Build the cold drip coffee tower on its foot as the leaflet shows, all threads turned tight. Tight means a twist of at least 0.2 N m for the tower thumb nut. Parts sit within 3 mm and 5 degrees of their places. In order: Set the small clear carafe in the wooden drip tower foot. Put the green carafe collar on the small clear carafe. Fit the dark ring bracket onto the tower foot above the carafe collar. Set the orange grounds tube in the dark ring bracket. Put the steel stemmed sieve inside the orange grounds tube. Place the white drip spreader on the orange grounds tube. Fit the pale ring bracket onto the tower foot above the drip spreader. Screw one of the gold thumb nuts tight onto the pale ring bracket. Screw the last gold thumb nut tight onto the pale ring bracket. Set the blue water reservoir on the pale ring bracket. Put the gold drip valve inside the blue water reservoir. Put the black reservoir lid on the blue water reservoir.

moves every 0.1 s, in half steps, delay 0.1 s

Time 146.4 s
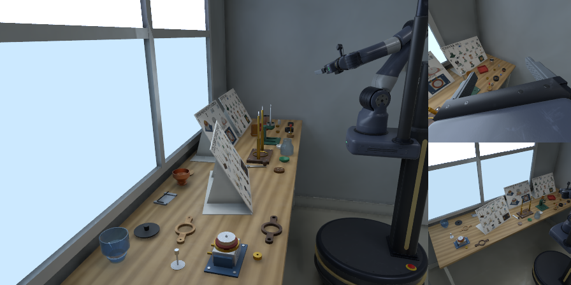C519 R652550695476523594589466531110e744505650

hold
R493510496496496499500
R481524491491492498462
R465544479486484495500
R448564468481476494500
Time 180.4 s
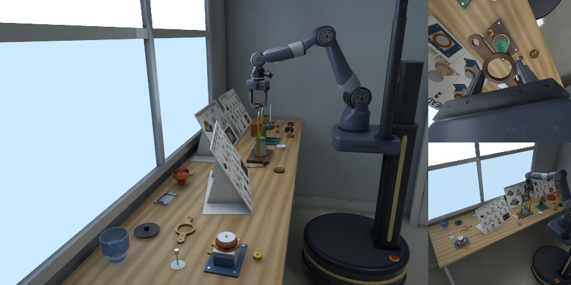C519 R556591660500600500580500439071e637508661

R520510499500498500500
R520512499
R514510499
R507504501
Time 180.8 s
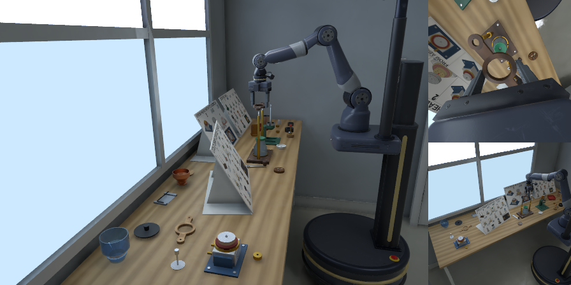C519 R559593660500600500580500440071e639507660

hold
hold
hold
R501508501
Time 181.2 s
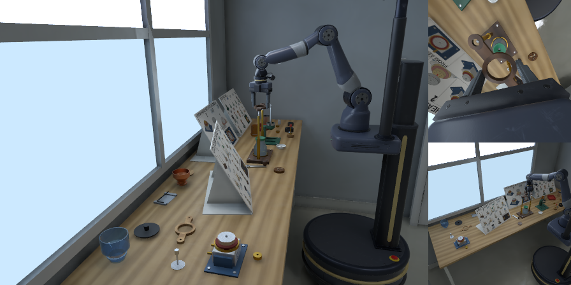C519 R559594660500600500580500440071e639507660

R501518501
R503522500
R503522500499500501500
R503520500
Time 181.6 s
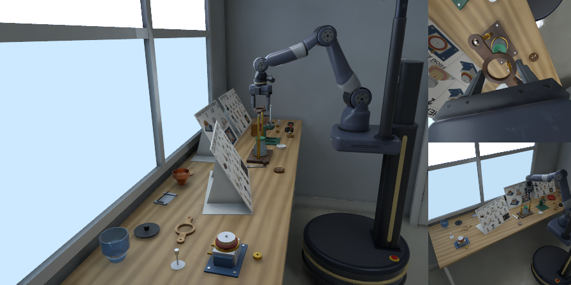C519 R559598660500600499580500440071e638507660

R501516501
R501512501
R501510501
hold
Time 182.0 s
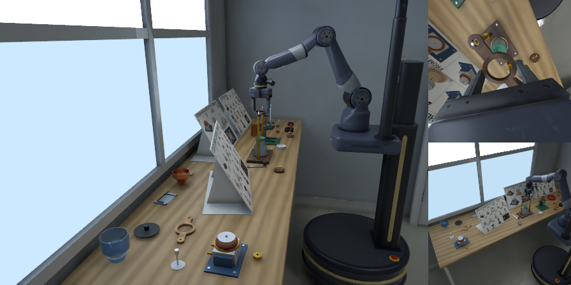C519 R559601660500600499580500440071e637508660

hold
hold
R504514501
R503530500
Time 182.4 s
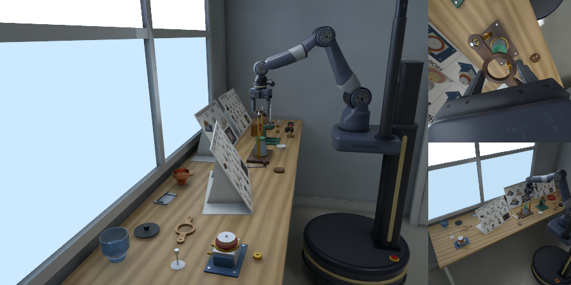C519 R559603660500600499580500440071e636508661

R501546501
R501556501
R501560501
R503560500
